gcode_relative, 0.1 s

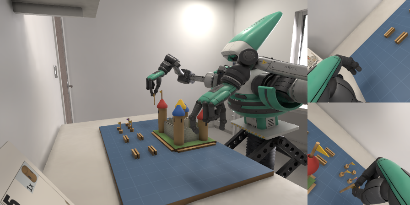R 550 -161 216, 11 -2 -99, 97 23 11, 0, tips 15 40 124, 16 53 126, 7 44 70, -10 40 62, -21 39 56. L 482 341 170, 0 1 -100, -100 3 0, 70, tips 15 -4 124, 24 -89 125, 6 -90 126, -10 -40 66, -22 -39 60. Base. Camera 753 832 347, -20 -96 -18, -98 21 -3

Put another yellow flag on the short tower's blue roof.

T1 G91 G1 X-21.4 Y12.8 Z5.0 A-0.4 B0.1 C-0.8 S0.0
T2 G91 G1 X0.0 Y0.0 Z0.0 A0.0 B0.0 C0.0 S71.0
